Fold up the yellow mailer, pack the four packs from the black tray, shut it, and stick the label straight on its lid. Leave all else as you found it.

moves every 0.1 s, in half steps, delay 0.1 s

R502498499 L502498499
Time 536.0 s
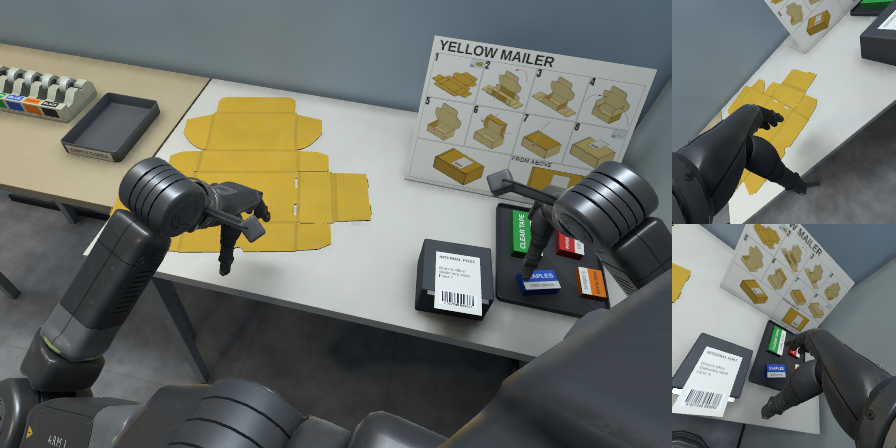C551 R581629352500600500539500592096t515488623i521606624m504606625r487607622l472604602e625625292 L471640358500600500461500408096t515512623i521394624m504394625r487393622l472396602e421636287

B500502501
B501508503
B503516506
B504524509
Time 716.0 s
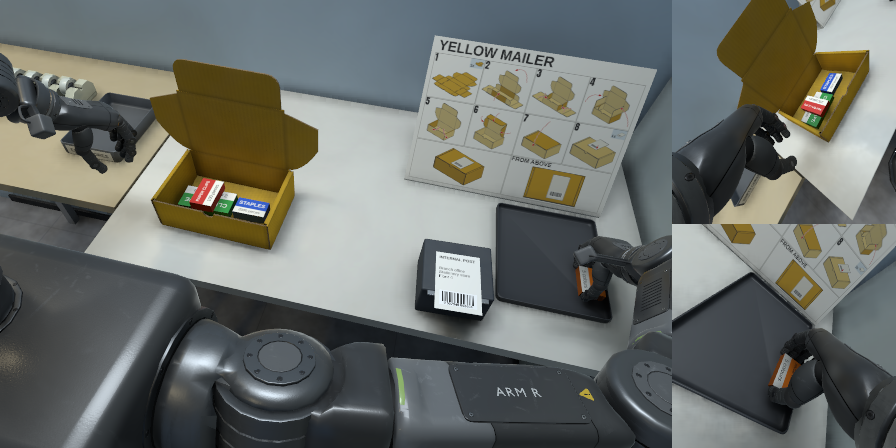C551 R623670362500600500519500598055t516514624i521583625m504583625r488583621l472580609e575600280 L408635398500600500430500428031t514476624i521431625m504431625r488430622l472427609e324616353

R496454501
R486422505
R471404507
R454392511500502500500
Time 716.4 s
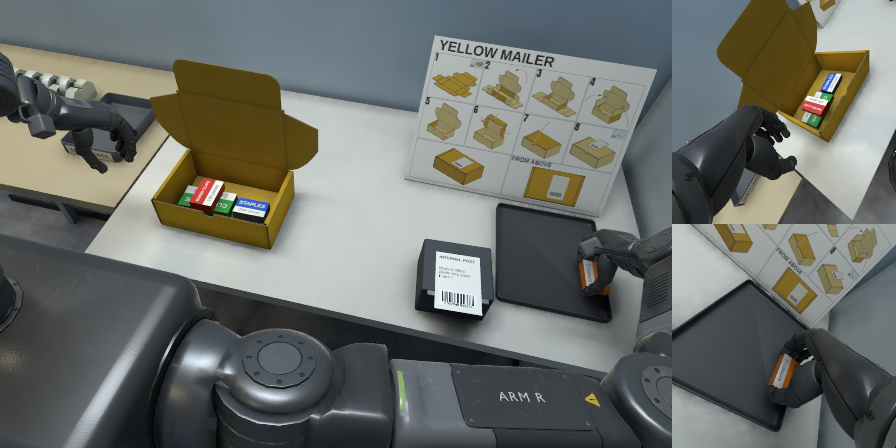C551 R623663363500600500519500598055t516514624i521583625m504583625r488583621l472579609e575598278 L409635398500600500430500428031t514476624i521431625m504431625r488430622l472427609e324616353

R439396513
R415420518
R398450521500502500500
R382476526
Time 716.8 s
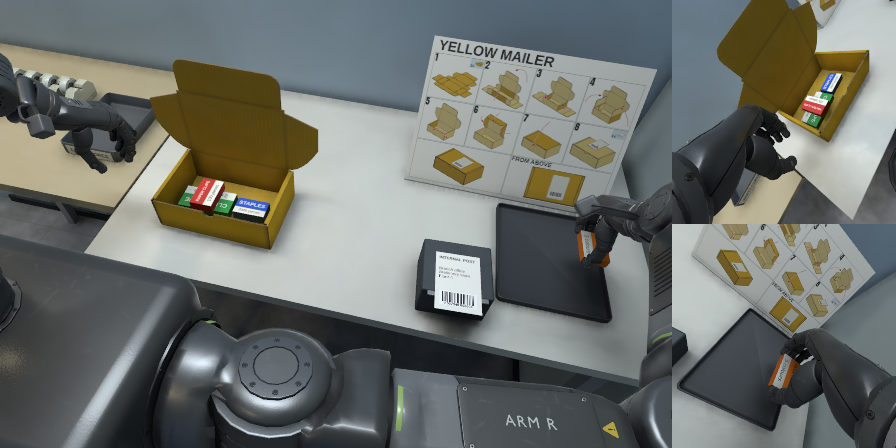C551 R612645365500600500520500598054t516514624i521583625m504583625r488583621l472579609e575594272 L408635398500600500430500428031t514476624i521431625m504431625r488430622l472427609e324616353

R376490526
R376496526
R376496526
R376496526500502502500
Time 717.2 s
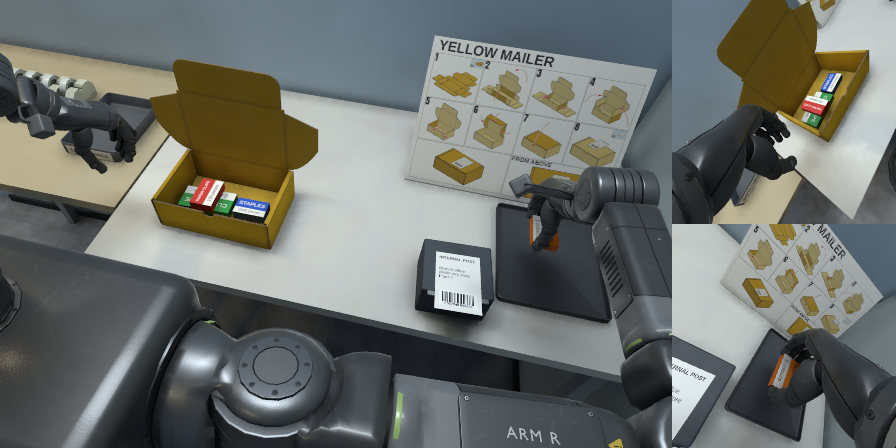C551 R590642370501600500521500598054t516514624i521583625m504583625r488583621l472579609e575593269 L408635398500600500430500428031t514476624i521431625m504431625r488430622l472427609e324616353

R374498526
R376498524e506502534
R376496526
R378494527
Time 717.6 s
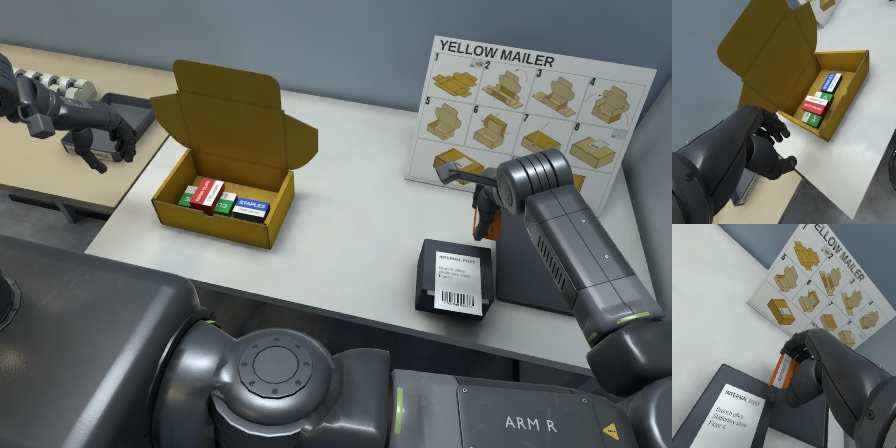C551 R566642374500600500522500598054t516514624i521583625m504583625r488583621l472579609e575594273 L408635398500600500430500428031t514476624i521431625m504431625r488430622l472427609e324616353

R376498524500502502500
R376498524
R378496525
R378496527e485508597
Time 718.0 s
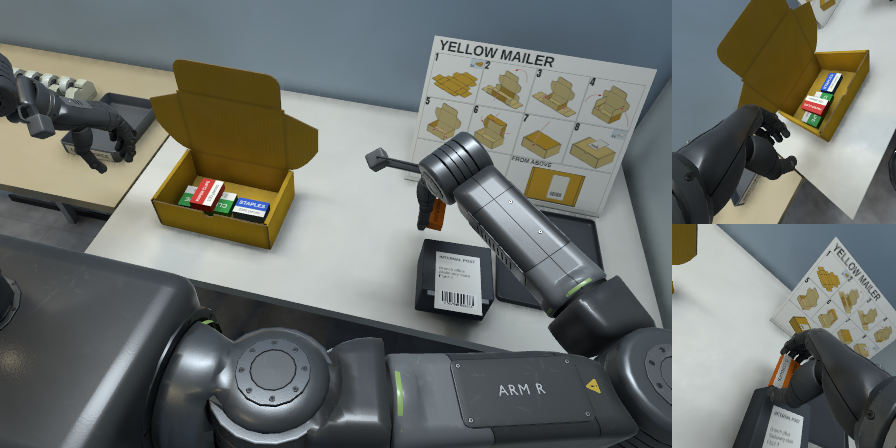C551 R543641379500600500523500597054t516514624i521583625m504583625r488583621l472579609e575595286 L408635398500600500430500428031t514476624i521431625m504431625r488430622l472427609e324616353

R378498525e478506604
R378498527e470506610
R378500527e458512615
R379502529e450512615
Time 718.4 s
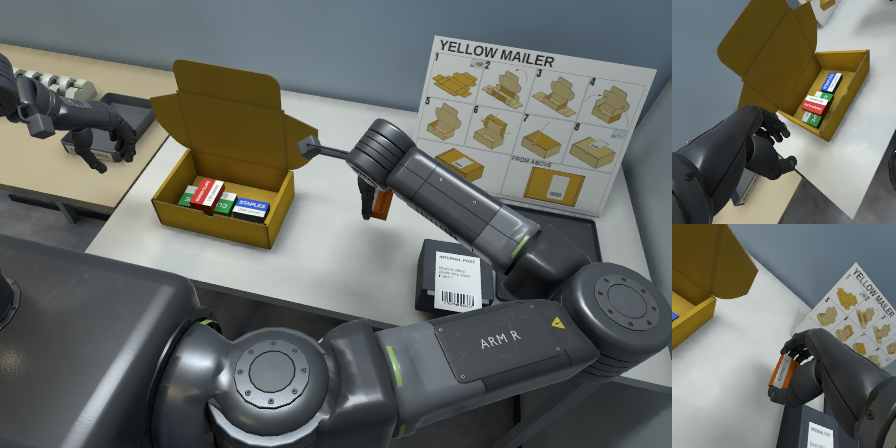C551 R520641384500600500523500597054t516514624i521583625m504583625r488583621l472579609e571597305 L408635398500600500430500428031t514476624i521431625m504431625r488430622l472427609e324616353

R377506530e439512617
R381508531500498500500e431512610
R381510531500496500500e422512604
R382510534500496500500e416512596
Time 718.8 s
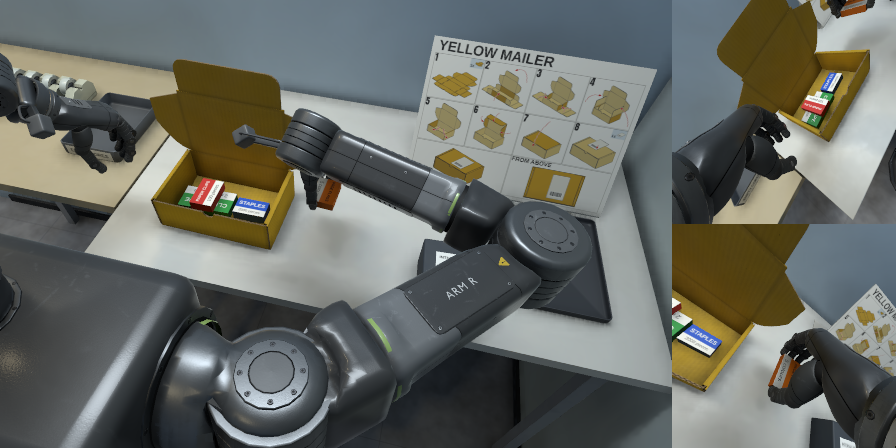C551 R497642390500600500523500597054t516514624i521583625m504583625r488583621l472579609e560599327 L408636398500600500430500428031t514476624i521431625m504431625r488430622l472427609e324617354

R384512534500496500500e409514588
R386512533502496500500e408510578
R393512531502496500500e408510567
R414508523502496500500e425504551
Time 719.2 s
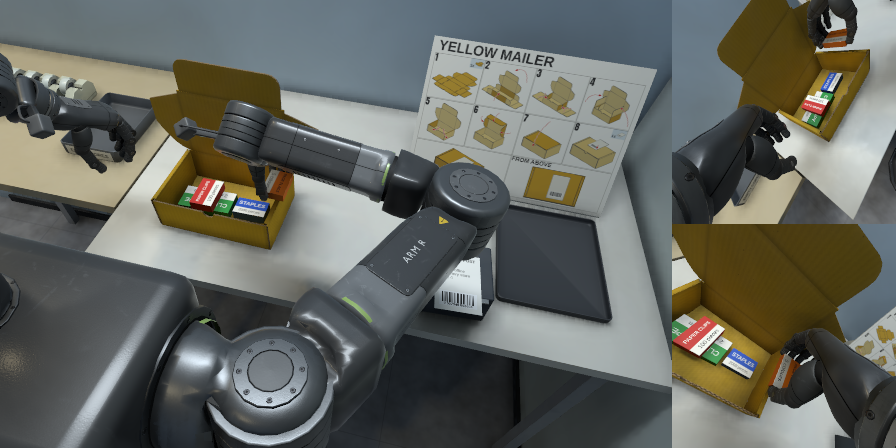C551 R474645397500600499520501598054t516514624i521583625m504583625r488583621l472579609e543602344 L408636398500600500430500428031t514476624i521431625m504431625r488430622l472427609e324616353

R438506517
R467500508
hold
hold
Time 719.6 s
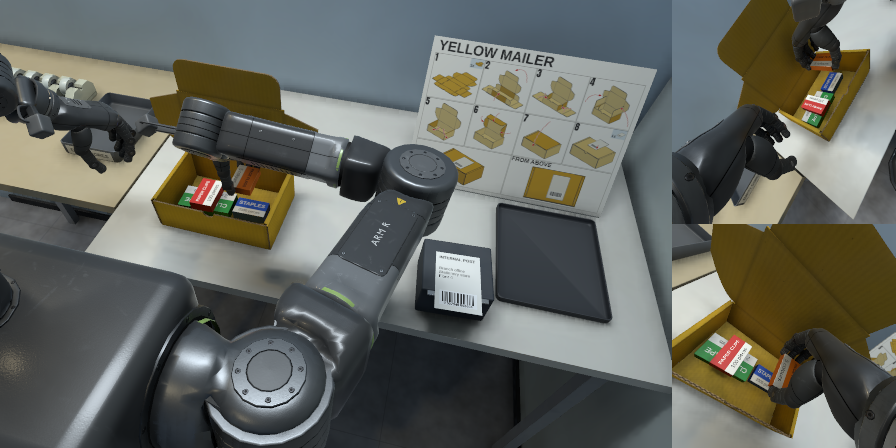C551 R460646401500600500519500598054t516514624i521583625m504583625r488583621l472579609e532602351 L408636398500600500430500428031t514476624i521431625m504431625r488430622l472427609e324617354

hold
hold
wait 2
R503498497
R505498497
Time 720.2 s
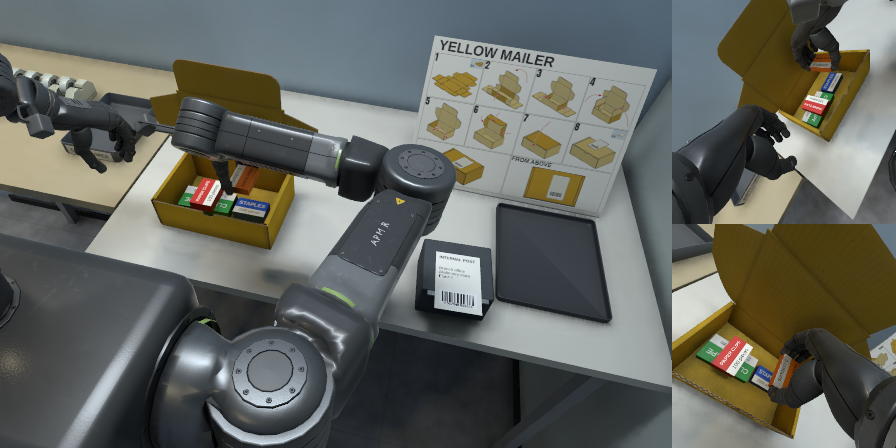C551 R460646401500600500519500598054t516514624i521583625m504583625r488583621l472579609e532603351 L408636398500600500430500428031t514476624i521431625m504431625r488430622l472427609e324617354

hold
hold
hold
R502512500
R501530502
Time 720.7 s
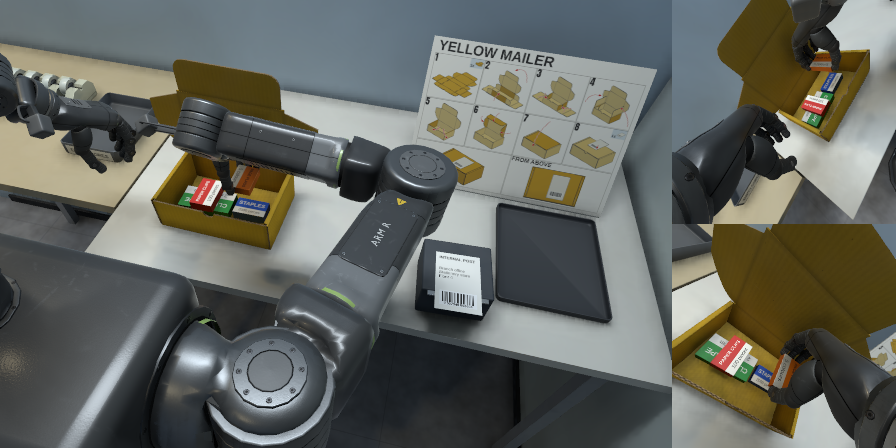C551 R461646401500600500518500598054t516514624i521583625m504583625r488583621l472579609e532603351 L408636398500600500430500428031t514476624i521431625m504431625r488430622l472427609e324617354

R501550502
R501560502
R502562499
R500554498500500500500
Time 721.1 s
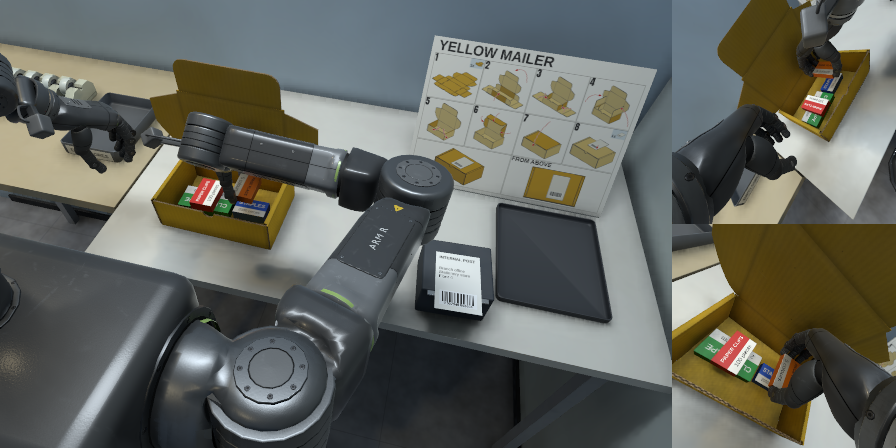C551 R461655401500600500518500598054t516514624i521583625m504583625r488583621l472579609e532607351 L408636398500600500430500428031t514476624i521431625m504431625r488430622l472427609e324617354

R501540496e497516495
R500530498
hold
hold
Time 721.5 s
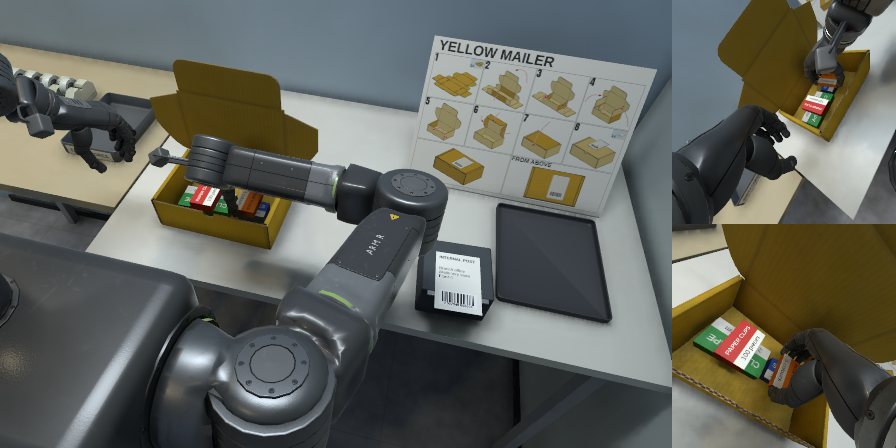C551 R461663401500600500518500598054t516514624i521583625m504583625r488583621l472579609e531611350 L408635398500600500430500428031t514476624i521431625m504431625r488430622l472427609e324616353

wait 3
Rt499510499i499493500m500497500
Rt500504500i500498500m500499500r500499500
Rt500499500i500501500m500501500r500501500l500501500
Rt500499500i500501500m500501500r500502500l500502500
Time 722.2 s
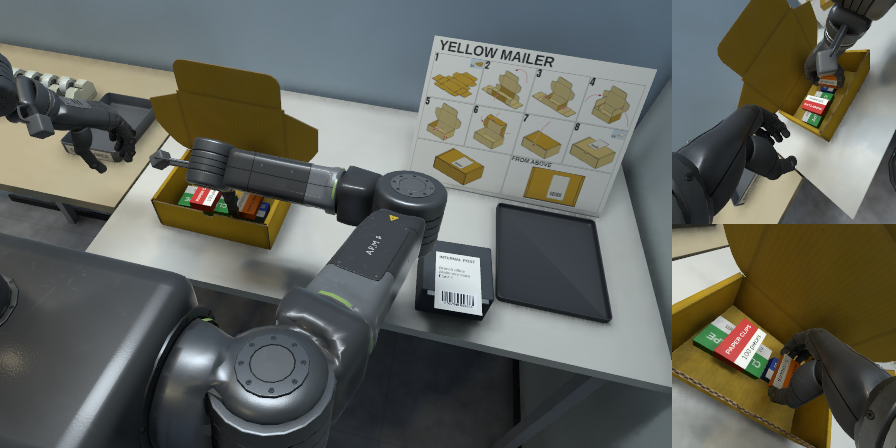C551 R461664401500600500518500598056t516513624i521583625m504583625r488583621l472579609e531612349 L408636398500600500430500428031t514476624i521431625m504431625r488430622l472427609e324616353

Rt500499500i500502500m500502500r500503500l500503500
Rt500498500i500503500m500503500r500503500l500503500
Rt500494500i500505500m500505500r500504500l500506500
Ri500503500m500503500l500506500
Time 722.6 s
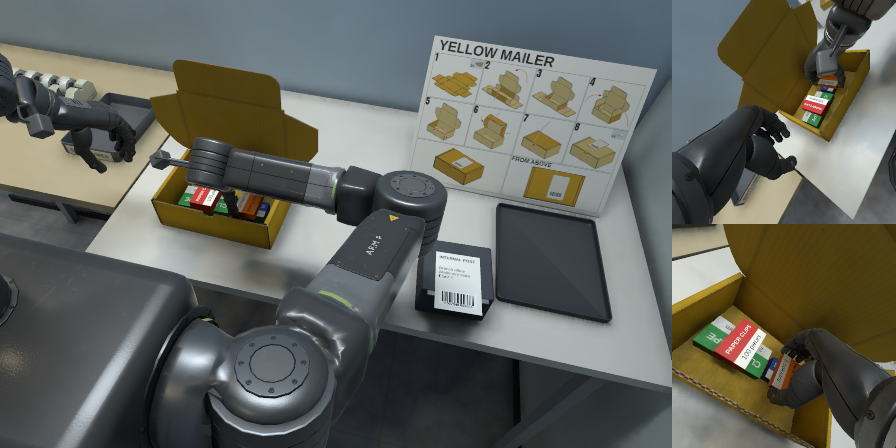C551 R461664401500600500518500598061t516510624i521586625m504586625r487586621l473582609e531612349 L408636398500600500430500428031t514476624i521431625m504431625r488430622l472427609e324616353

Rt500496500i500501500m500501500
Ri500499500
R501496496l500501500
R500478498l500502500
R502454499
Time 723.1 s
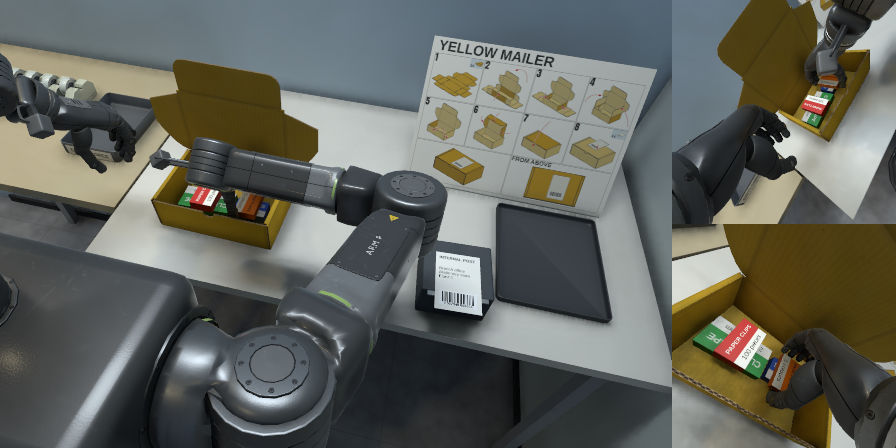C551 R461664401500600500518500598068t515506624i521588625m504588625r487588621l472588609e531612349 L408636398500600500430500428031t514476624i521431625m504431625r488430622l472427609e324616353

R502420499
R501402496t500503500i500497500m500497500r500497500l500498500e503446511
R497400495500498500500t500504500m500499500
R494416492500496500500t500509500i500495500m500498500r500495500l500496500
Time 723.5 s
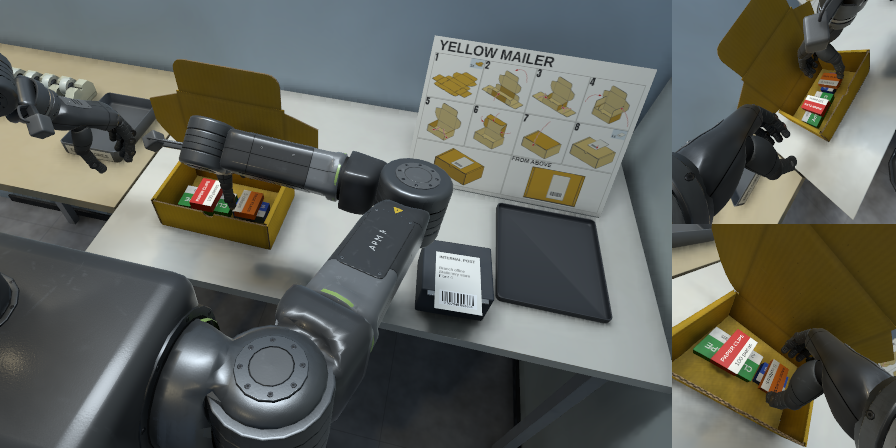C551 R461652401500600500518500598067t515506624i521587625m504588625r487588621l473588610e532606351 L408636398500600500430500428031t514476624i521431625m504431625r488430622l472427609e324616353

R492436492500494500500t499504500i500496500m500496500r500496500l499500499
R490450489500494500500t500503500m500498500r500494500l499498499
R490460489500494500500t500507500i500495500m500496500
R490464489500494500500t500504500i500495500m500496500r500496500l499503498
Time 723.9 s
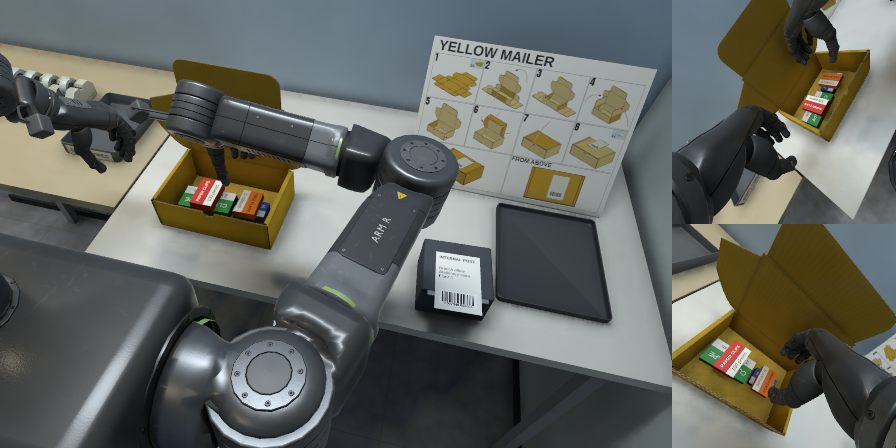C551 R459639400500600500515500599056t515512624i521582625m504584625r488582621l473583611e531599352 L408635398500600500430500428031t514476624i521431625m504431625r488430622l472427609e324617354

R492468490500494500500t500504500i500495500m500495500r500496500l500500499
R492470490500494500500t500503500i500495500m500495500r500495500l500497499
R492472490500494500500t500503500i500495500m500495500r500495500
R492470490500494500500t500504500i500496500m500495500r500495500l500496500
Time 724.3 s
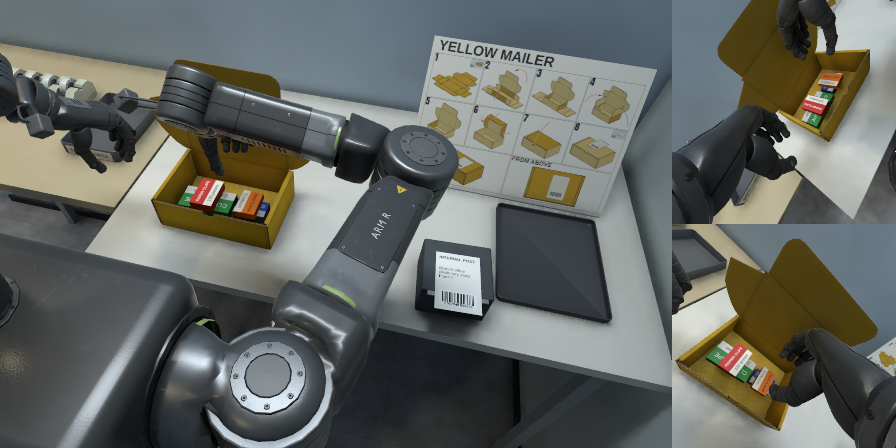C551 R457633398500600500511500599046t515517624i521577625m504579625r488577622l473582609e531596353 L408636398500600500430500428031t514476624i521431625m504431625r488430622l472427609e324617354

R492470490500494500500t500504500i500496500m500495500r500495500l500494500
R492472490500494500500i500496500m500495500l500494500e498480501
R494482492t499500500i500501500m500499500l500495500
R497490495t500505499i500498500m500499500
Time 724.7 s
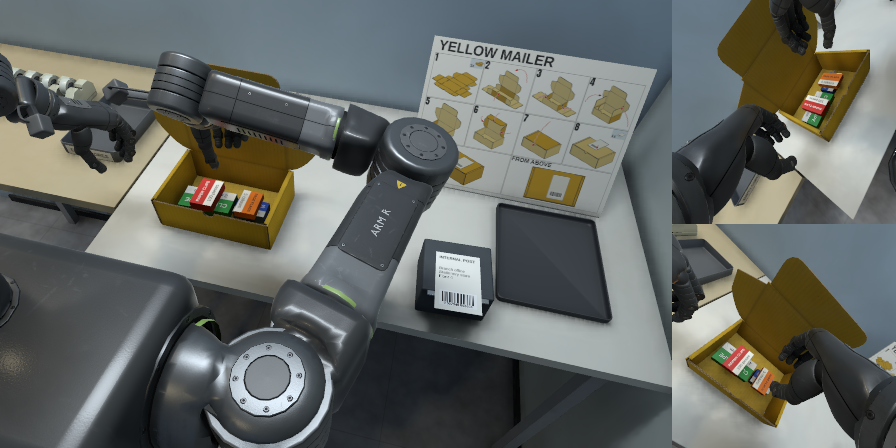C551 R456628397500600500508500600036t516521624i521571625m504573625r488571622l473575609e530593353 L408635398500600500430500428031t514476624i521431625m504431625r488430622l472427609e324617354

Rt500501500i500499500m500498500
Rt500503500m500499500
Rt500507499i500496499m500497499
Rt500502500i500499500m500499500 B497503499
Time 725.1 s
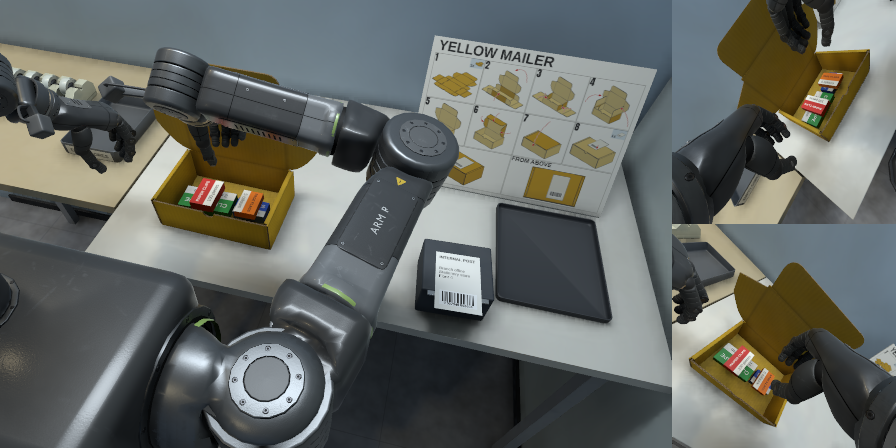C551 R455627397500600500507500600031t515524624i521570625m504571625r488570622l473572609e530592353 L408636398500600500430500428031t514476624i521431625m504431625r488430622l472427609e324616353

Rt500499500i500501500 B487511498
Ri500502501 B474521496
B465528495
B463530494
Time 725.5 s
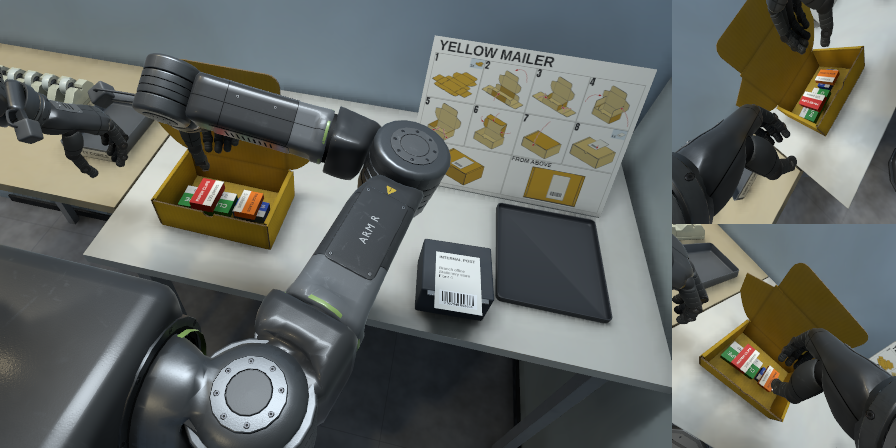C551 R450627392500600499508501600030t515525624i521570625m504570625r488570622l473572609e525592349 L403636393500600499430499429031t514476624i521431625m504431625r488430622l472427609e319616350

R495496497500500500500 B469526495
R507502506 B481516497
hold
hold
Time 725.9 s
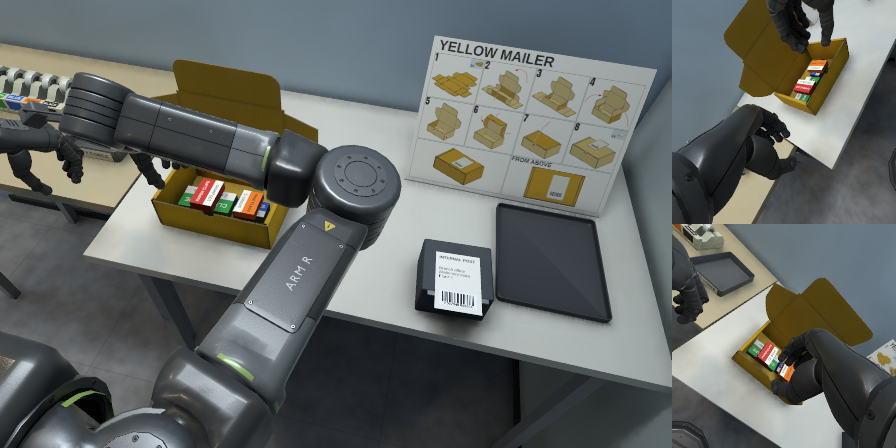C551 R437626381501600500509500600031t515524624i521570626m504570625r488570622l473572609e513592338 L390635383501600500429501430031t514476624i521431625m504431625r488430622l472427609e307616342

hold
R499498498
hold
hold
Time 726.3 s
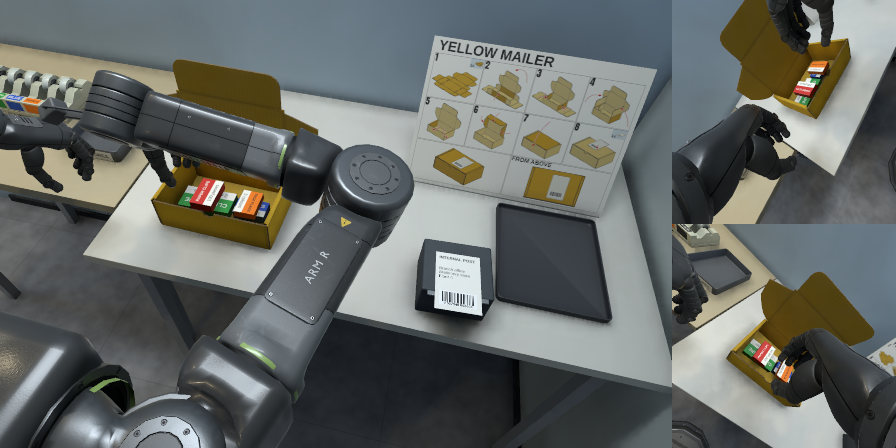C551 R440627383500600499509501600031t515524624i521570626m504570625r488570622l473572609e514592338 L393636385500600499429500430031t514476624i521431625m504431625r488430622l472427609e308617343

hold
hold
hold
hold
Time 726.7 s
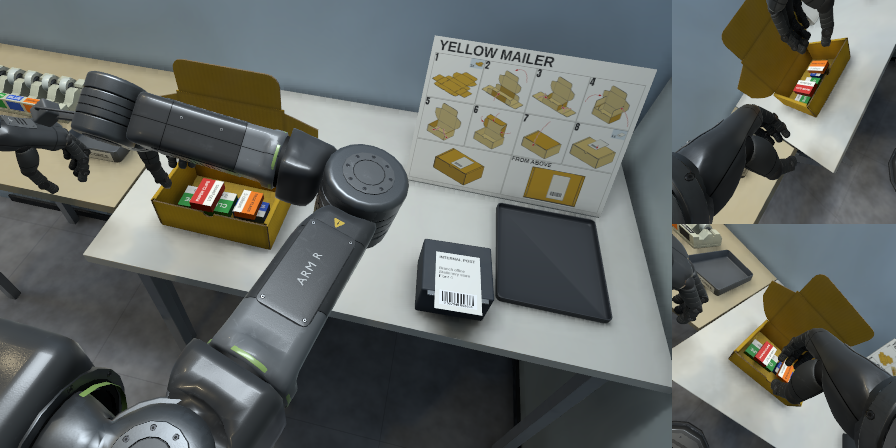C551 R439627383500600500509500600031t515524624i521570626m504570625r488570622l473572609e513592338 L392636385500600500429500430031t514476624i521431625m504431625r488430622l472427609e307616342

hold
R507482504506502500500
R515464514513504497500
R528438530524508496500
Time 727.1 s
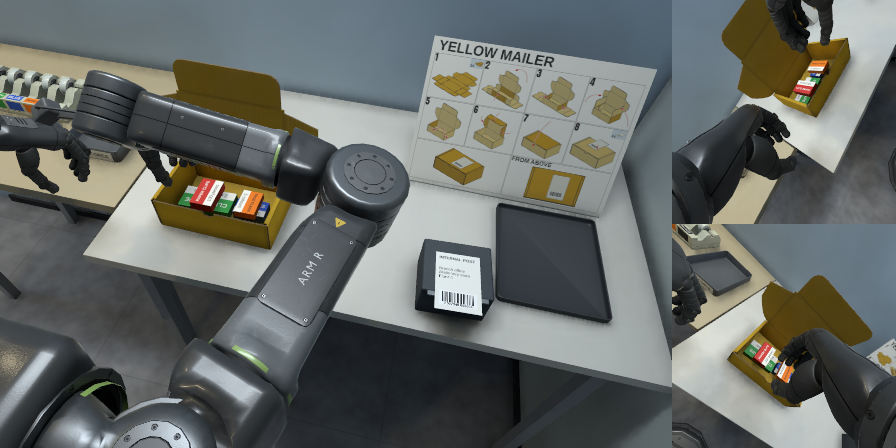C551 R440625384500600502510498600031t515524624i521570626m504570625r488570622l473572609e513592338 L392636385500600500429500430031t514476624i521431625m504431625r488430622l472427609e307616342

R534422538533510494500i500499500
R540410545536510495500m500499500
R540406545539510493500m499500500l500499500e516458487
R541404548539512493500m500499500e511458488
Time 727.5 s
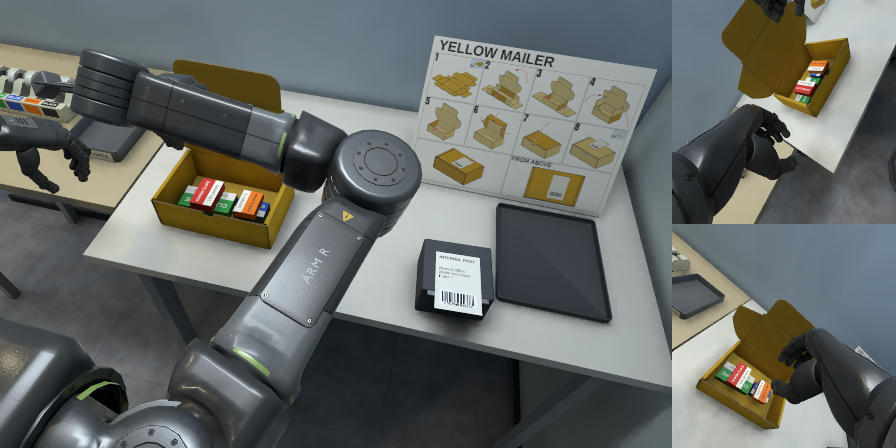C551 R446611392504598522515478596030t515524624i521569626m504570625r488570622l473572609e515586336 L392636385500600500429500430031t514476624i521431625m504431625r488430622l472427609e307616342

R541406548539512493500e509458488 L502496500
R540418547534510494500 L505486520499494496500
R534434546529506493500 L511472544496486493500t501499500l500501500
R524464537518502494500 L517458572493476488500i500501500
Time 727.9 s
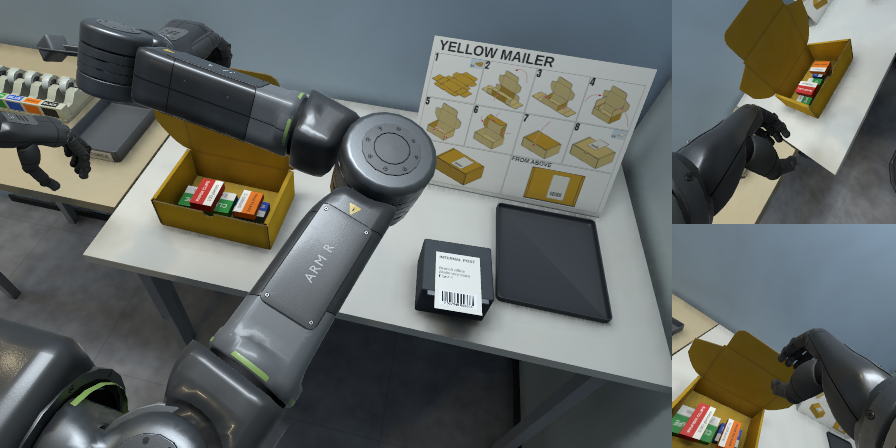C551 R454594403511589544520455587030t515524624i521569626m504569625r488570622l473572609e518578334 L393634387502600499431501428031t514476624i521431625m504431625r488430622l472427609e308616343

R515490529509498496500 L522448590490470483500i499500500r500501500l500502500
R509508521502496499500 L523442603490466481500t500495499i499502500m500501500l500501500
R508510518500496498500 L523440603490466481500t500499500i500501500r500502500l500501500
R506510516499496498500 L522440601490466481500t500497500i500502500l500501500
